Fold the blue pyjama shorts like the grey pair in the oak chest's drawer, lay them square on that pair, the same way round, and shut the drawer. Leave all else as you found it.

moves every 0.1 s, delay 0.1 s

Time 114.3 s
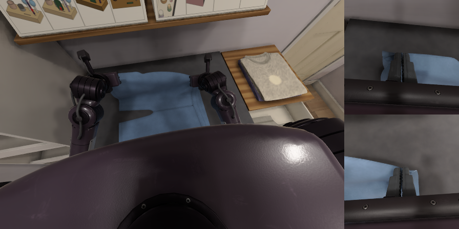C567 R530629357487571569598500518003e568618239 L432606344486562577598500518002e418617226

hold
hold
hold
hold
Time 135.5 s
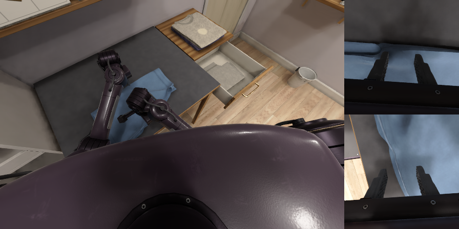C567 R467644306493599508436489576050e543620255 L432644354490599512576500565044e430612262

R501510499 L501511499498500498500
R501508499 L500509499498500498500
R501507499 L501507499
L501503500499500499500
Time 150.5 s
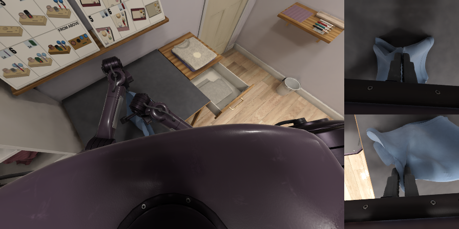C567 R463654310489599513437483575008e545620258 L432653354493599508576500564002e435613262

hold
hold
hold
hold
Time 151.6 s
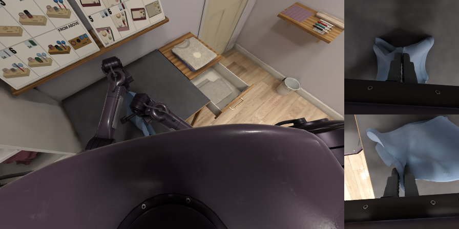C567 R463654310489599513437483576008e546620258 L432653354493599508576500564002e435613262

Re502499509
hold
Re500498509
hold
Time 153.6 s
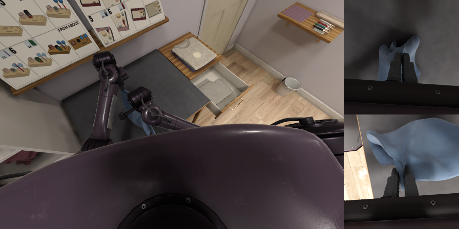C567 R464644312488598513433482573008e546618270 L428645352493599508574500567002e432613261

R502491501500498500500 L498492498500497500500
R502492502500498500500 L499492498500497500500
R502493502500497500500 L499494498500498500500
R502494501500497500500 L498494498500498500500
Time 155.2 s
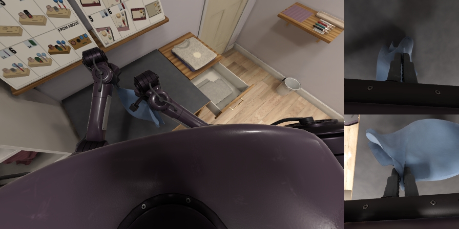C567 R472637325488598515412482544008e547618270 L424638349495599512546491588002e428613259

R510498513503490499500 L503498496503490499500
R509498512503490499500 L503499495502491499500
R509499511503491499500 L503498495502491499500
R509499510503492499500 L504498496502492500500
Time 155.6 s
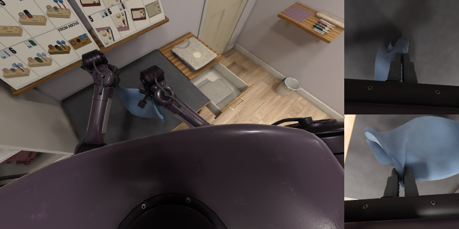C567 R476637331487598517406482529008e547618269 L425638348494599515532487594002e426614257

R509499510502492499500 L505499496502492500500
R508499511502492500500 L505499496502492499500
R508499511502493500500 L505499497502492499500
R508499510502493499500 L506499497502493500500
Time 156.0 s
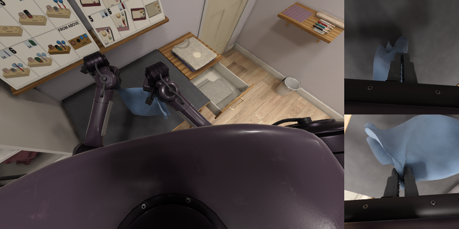C567 R479637336486597519403482517008e546619267 L427638347493598517520484597002e425614255

R508498510503492500500 L506499496502493500500
R507498510503493500500 L506499497502493500500
R508499510502493500500 L506499497502493500500
R508499510502493500500 L506498497502493500500
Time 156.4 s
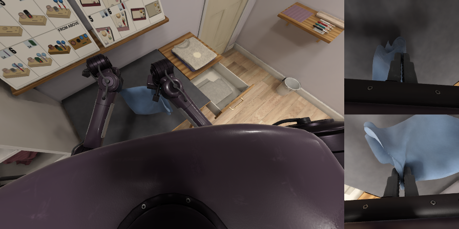C567 R482637341484597521402483506008e544619266 L429638346492598519509481598002e424614254

R507499509502494500500 L507499497502494500500
R507499509502494500500 L507499498502494500500
R507499509502494500500 L507499498502494500500
R507499508502494500500 L507498498502494500500
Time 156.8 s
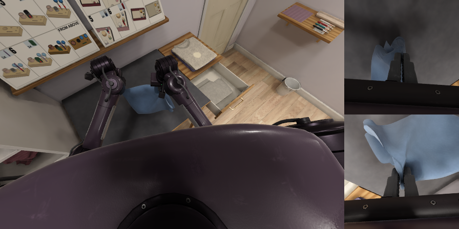C567 R485637346482596521402483496008e542619265 L432638345490597521500479598002e422614254

R507499508501494500500 L507499498501494501500
R507499507501495500500 L507499498501495501500
R506499507502495500500 L507499498501495500500
R506499507502495500500 L507499498501495500500
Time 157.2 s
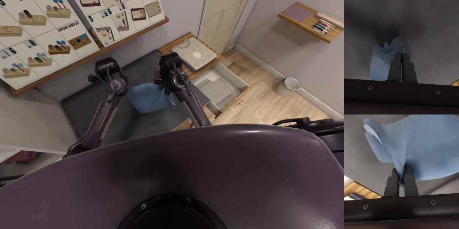C567 R488637349480596521402483487008e540618265 L434638345487597522492477597002e420613255

R506498506501495500500 L507499498501496500500
R506498506501496500500 L506499498502496500500
R505499506501496500500 L506499498502496500500
R504499505501496500500 L506499498501497500500
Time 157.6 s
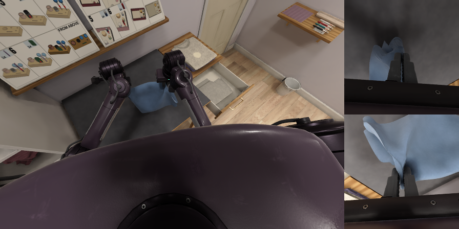C567 R490637353479595521403483480008e538618265 L437638344486596523485475596002e419612255

R504498504501497500500 L505499499500497500500
L504499499
R502499500 L502499498
R501499499
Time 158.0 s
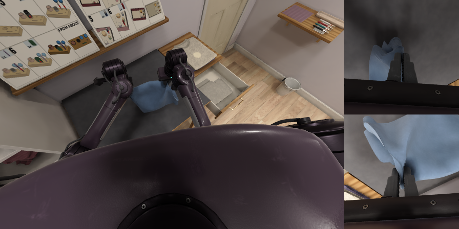C567 R491637355478595521404483477008e537618265 L439638344485596523481475595002e419612256

hold
hold
hold
R501498499
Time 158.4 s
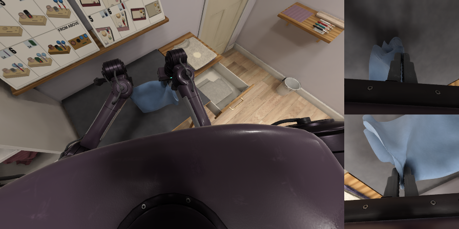C567 R491637355478595521404483477008e537618265 L439638344485596523482475595002e419612256

R502498498
hold
L501499499501500501500
hold
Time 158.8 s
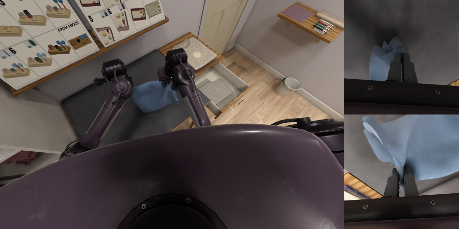C567 R491636354478595521404483477008e537618265 L439638344485596523482474595002e419612256

hold
hold
hold
hold
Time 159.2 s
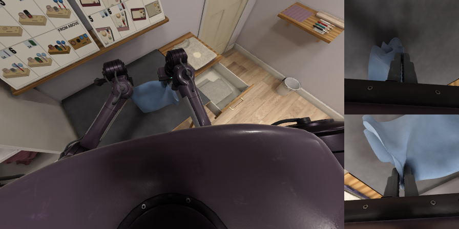C567 R491636354478595521404483477008e537618265 L439638344484596524482474595002e418612256

hold
hold
hold
hold
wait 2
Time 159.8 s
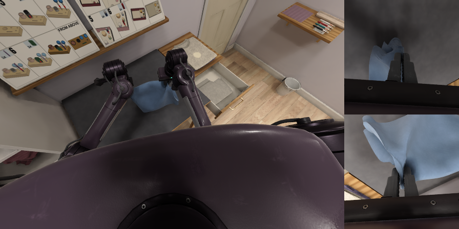C567 R491636354478595521404483477008e537618265 L439638344484596524482474595002e418612256

B500498501
B501493503
B501488504
R503499500 B502484506
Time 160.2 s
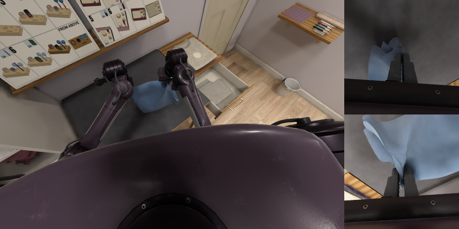C567 R492636354478595522404484477008e538618265 L439638344485596524482474595002e420612256

B502480508
B503475510
B503471511
B504467513
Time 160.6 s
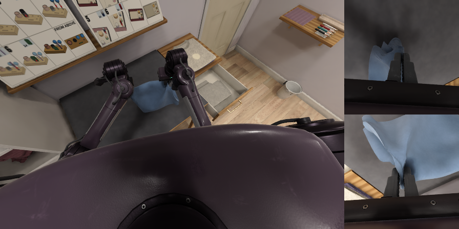C567 R491636355478595521404483477008e538618265 L439638344485596524482474595002e419612256

B504463515
B504459516
B505455517
B506451519
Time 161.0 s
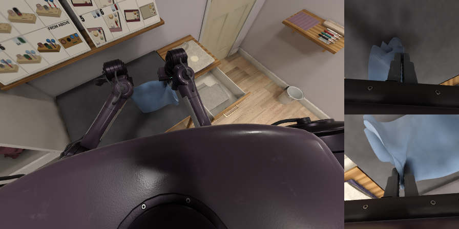C567 R492636355478595522404483477008e538618265 L439638344485596524482474595002e419612256

B506448520
B506446521
B507444522
B507441524
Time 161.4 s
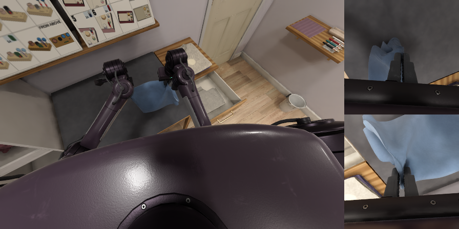C567 R491636355478595521404483477008e537618265 L439638344484596524482474595002e419612256

B507438525
B508436525
L502498499 B508435525
B508433526
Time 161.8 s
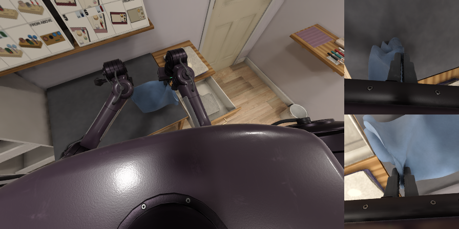C567 R491636355478595522404483477008e537618266 L439638344484596524482474595002e419612256

B508432527
B508432527
B508432527
B509432527
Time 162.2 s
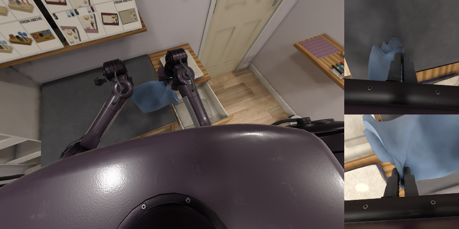C567 R491636355478595521404483477008e537618265 L438638344484596524482474595002e418612256

B509432526
B508433526
B508433526
B508434526
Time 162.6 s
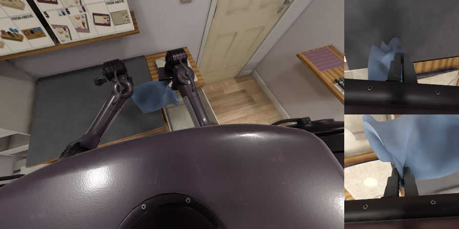C567 R491636355478595521404483477008e537618265 L438638344484596524482474595002e418612256

B508436525
B507438524
B507441524
B507443523
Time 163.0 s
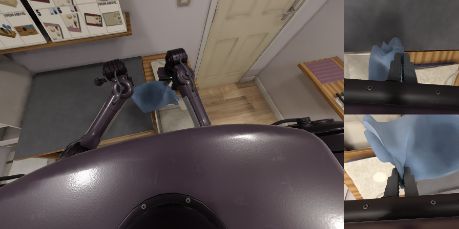C567 R491636355478595521404483477008e537618265 L438638344484596524482474595002e418612256

B507445522
B506447520
B505451519
B505454518
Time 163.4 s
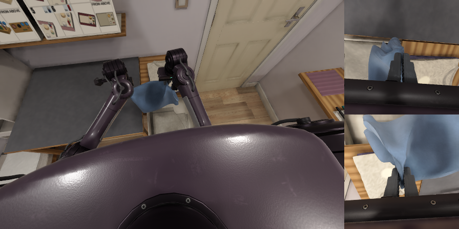C567 R491636354478595521404483477008e537618265 L438638344484596524482474595002e418612255

B505458517
B504462515
B504466513
B504470512
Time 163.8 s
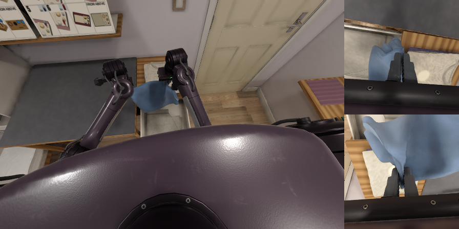C567 R491636354478595521404483477008e537618265 L438638344484596524482474595002e418612256

B503474510
B502479508
B501483507
B501487505
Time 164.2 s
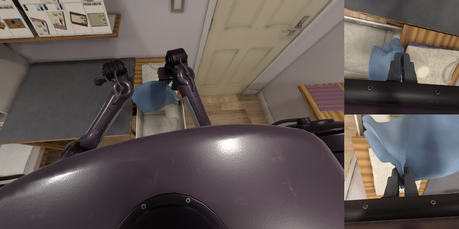C567 R491636354478595521404483477008e536618265 L438638344484596524482474595002e418612255

B501492503
hold
hold
hold
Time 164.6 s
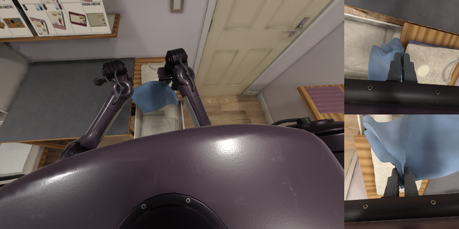C567 R491636354478595521404483477008e537618265 L438638344484596524482474595002e418612255

hold
hold
hold
hold
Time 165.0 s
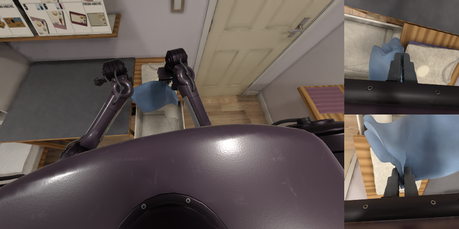C567 R491636354478595521404483477008e537618265 L439638344484596524482474595002e418612256

hold
hold
hold
hold
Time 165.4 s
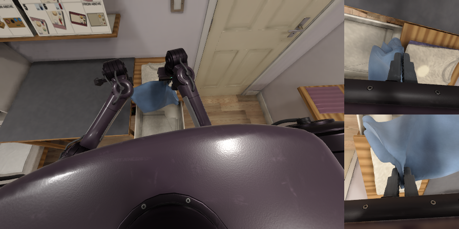C567 R491636354478595521404483477008e537618265 L439638344484596524482474595002e418612256

hold
hold
hold
hold
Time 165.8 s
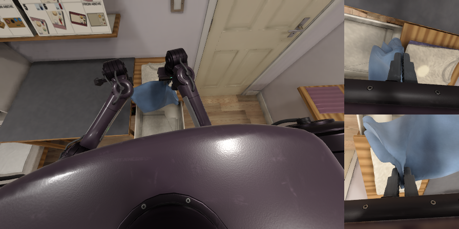C567 R491636354478595521404483477008e537618265 L439638344484596524482474595002e418612256

hold
hold
hold
hold
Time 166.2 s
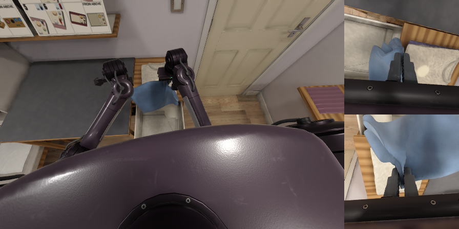C567 R491636354478595521404483477008e537618265 L439638344484596524482474595002e418612256

hold
hold
hold
R501501499500501500500 L501501500
R501503499 L501504501500501500500
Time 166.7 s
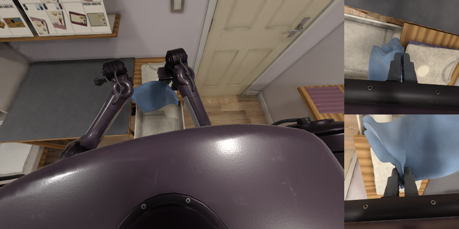C567 R491637355478595522404483478008e537618265 L439639345484596524482474595002e419612256

R501505499501501500500 L501506502500502500500
R501505499501502500500 L500506502500502500500
R501506500500502500500 L500506502500502500500
R501507500500501500500 L501508503
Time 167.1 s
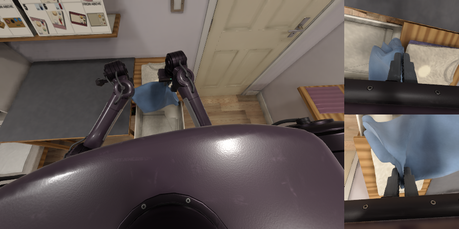C567 R491640355479595522403483480008e538618265 L439642346486596524485474595002e422613255

R501508499500502500500 L500509504500501500500
R501509499 L500509503500502500500
R501510500500502500500 L500510503501502500500
R501510500 L500511503501502500500
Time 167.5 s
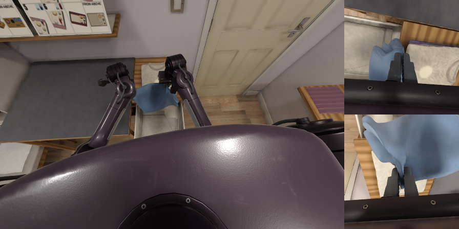C567 R491644355480595523403483483008e539618264 L438647348486596524487474596002e427615254

R501510500501501500500 L501512503
R501511500501501500500 L501512503500502500500
R501512501500502500500 L500513503
R501513501 L500514503500501501500
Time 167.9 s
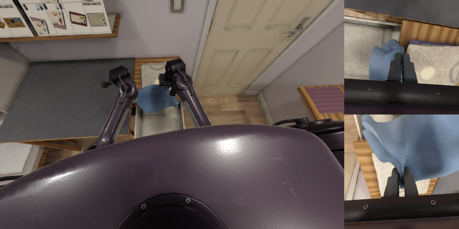C567 R491650356480595523403483485008e540619263 L438653350487596524489474596002e432616253

R501514501500501500500 L500514503500501501500
R500514500501501500500e503500503 L500514503501501500500
R500514500501501500500e505500504 L500514503501501500500
R501514501e503500504 L500515502500502500500
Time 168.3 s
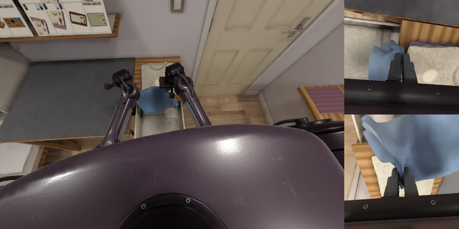C567 R492656357481595524402484487008e542619263 L438660352487596525491474596002e438617253

R501514501500501501500e501500503 L501514503
R500514501500501500500 L500514503
R500514500500501500500 L499514502
R500513500 L500514501500501500500
